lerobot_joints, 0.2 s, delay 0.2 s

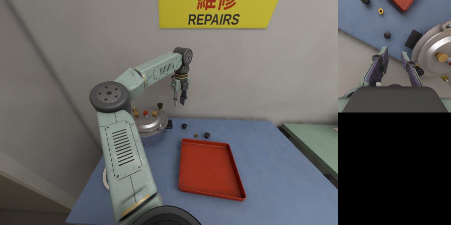R joints -32 114 86 76 68 99 -72, 792 -90 206, 0 0 -100, -43 90 0, 33. Torso joints 618. Base. Camera 242 -4 561, 79 -4 -61, -5 -100 0
{"j1.pos": -31.9, "j2.pos": 113.7, "j3.pos": 86.4, "j4.pos": 75.8, "j5.pos": 67.7, "j6.pos": 98.7, "j7.pos": -71.8, "grip.pos": 28, "t1.pos": 618.1, "forward.pos": 0.0, "left.pos": 0.0, "turn_left.pos": 0.0}

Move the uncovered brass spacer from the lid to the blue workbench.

{"j1.pos": -41.2, "j2.pos": 113.1, "j3.pos": 85.5, "j4.pos": 73.1, "j5.pos": 69.1, "j6.pos": 100.6, "j7.pos": -67.0, "grip.pos": 28, "t1.pos": 617.4, "forward.pos": -0.1, "left.pos": 0.0, "turn_left.pos": 0.0}
